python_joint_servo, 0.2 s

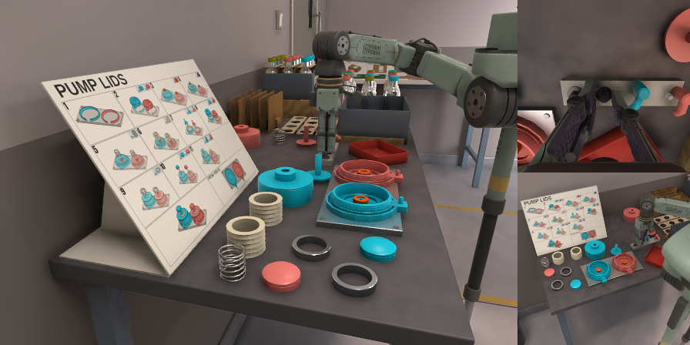R joints 88 99 -75 126 106 -96 56, 566 -144 39, 0 0 -100, -27 -96 0, 21. Torso joints 571. Base. Camera 712 797 315, 4 -94 -35, -100 -3 -2
arm.servo_j([1.529, 1.728, -1.309, 2.207, 1.854, -1.684, 0.984])
arm.gripper.move(0.021)
torso.move(0.571)
base.move(0.000, 0.000, 0.000)

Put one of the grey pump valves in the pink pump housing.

arm.servo_j([1.530, 1.724, -1.315, 2.209, 1.847, -1.681, 0.983])
